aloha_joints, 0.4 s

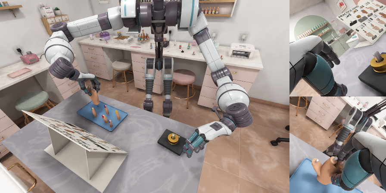R joints 81 75 -73 109 112 -98 -125, 468 -412 141, 4 8 -100, -91 41 0, 21, tips 22 37 153, 33 79 154, 8 78 154. L joints 43 31 -16 87 89 -51 -58, 789 188 81, 35 -44 -83, -47 68 -56, 60, tips 21 -18 153, 30 -98 155, 6 -98 155. Torso joints 500. Base. Camera 1125 47 646, -77 -13 -62, -13 99 -6
[0.749, 0.546, -0.278, 1.527, 1.551, -0.891, -1.013, 0.50, 0.021, -0.018, 0.153, 0.030, -0.098, 0.155, 0.006, -0.098, 0.155, 1.408, 1.316, -1.282, 1.898, 1.962, -1.704, -2.173, 0.18, 0.022, 0.037, 0.153, 0.033, 0.079, 0.154, 0.008, 0.078, 0.154, 0.500, 0.000, 0.000, 0.000]

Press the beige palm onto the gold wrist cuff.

[0.749, 0.546, -0.278, 1.527, 1.552, -0.891, -1.013, 0.50, 0.021, -0.018, 0.153, 0.030, -0.098, 0.155, 0.006, -0.098, 0.155, 1.402, 1.390, -1.226, 1.919, 2.105, -1.598, -2.136, 0.05, 0.024, 0.056, 0.147, 0.032, 0.068, 0.151, 0.008, 0.067, 0.150, 0.500, 0.000, 0.000, 0.000]
